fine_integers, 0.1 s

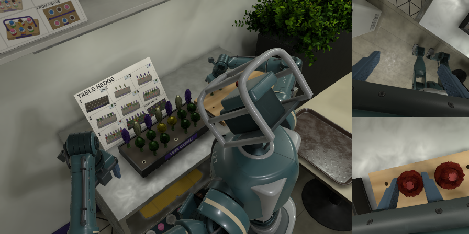R 431 -541 929, 32 -12 -94, -33 -94 1, 42. L 361 297 1183, 1 0 -100, 0 -100 0, 110. Base. Camera -81 519 1897, 41 -57 -71, -84 -53 -6
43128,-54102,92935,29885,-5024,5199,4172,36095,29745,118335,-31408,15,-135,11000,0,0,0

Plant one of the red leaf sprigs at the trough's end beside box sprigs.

43159,-53964,94835,29885,-5021,5202,3193,36078,29724,118310,-31409,15,-136,11000,-4,-9,-1
